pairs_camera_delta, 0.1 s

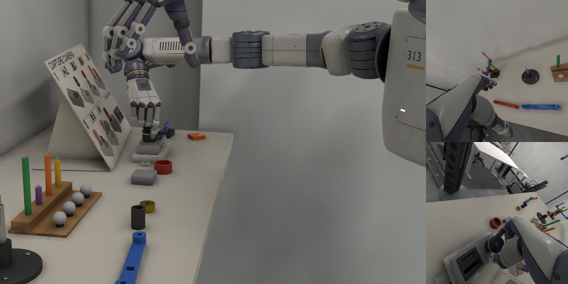R -165 -27 1448, -4 96 27, 41 26 -88, 20, tips 15 23 124, 14 71 125, 6 45 63, -10 42 56, -22 41 51. L -80 -111 755, -4 96 27, 90 -9 43, 96, tips 15 12 123, 21 -106 124, 4 -106 125, -13 -107 122, -28 -104 102. Camera 447, 4 -96 -27

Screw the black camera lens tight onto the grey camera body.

R: position x=+0 y=+0 z=+0 rotation rx=-0.4 ry=+12.1 rz=+3.4 grip=-16 thumb thumb_x=+1 thumb_y=+18 thumb_z=-4 index index_x=+3 index_y=-18 index_z=-5 middle middle_x=+0 middle_y=+0 middle_z=+0 ring ring_x=+0 ring_y=+0 ring_z=+0 little little_x=+0 little_y=+0 little_z=+0 | L: position x=+0 y=+0 z=+0
